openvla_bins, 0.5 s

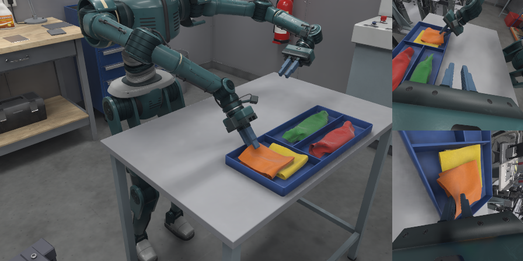R 186 49 1158, 47 88 -4, 48 -29 -83, 15. L 330 -213 1335, -60 76 -24, -68 -33 65, 18. Base. Camera 665, -2 -87 -49

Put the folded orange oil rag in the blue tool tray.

114 108 131 132 125 132 43 125 124 130 134 131 122 56 128 128 128
